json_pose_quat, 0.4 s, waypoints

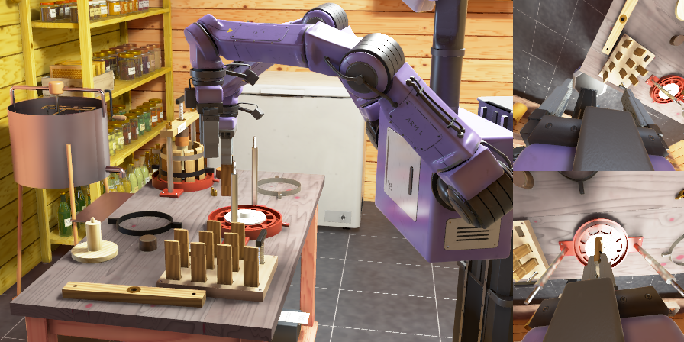R 436 -520 197, 0 0 -100, -21 -98 0, 10. L 521 -33 364, 0 0 -100, 0 -100 0, 94. Base. Camera 623 1319 712, -14 -95 -28, -99 14 0
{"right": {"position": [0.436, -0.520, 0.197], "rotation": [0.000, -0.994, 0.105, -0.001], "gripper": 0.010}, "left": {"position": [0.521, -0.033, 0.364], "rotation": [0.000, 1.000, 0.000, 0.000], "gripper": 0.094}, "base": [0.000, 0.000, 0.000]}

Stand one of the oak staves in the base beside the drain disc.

{"right": {"position": [0.435, -0.520, 0.198], "gripper": 0.000}, "left": {"position": [0.521, -0.034, 0.365]}, "base": [0.000, 0.000, -0.099]}
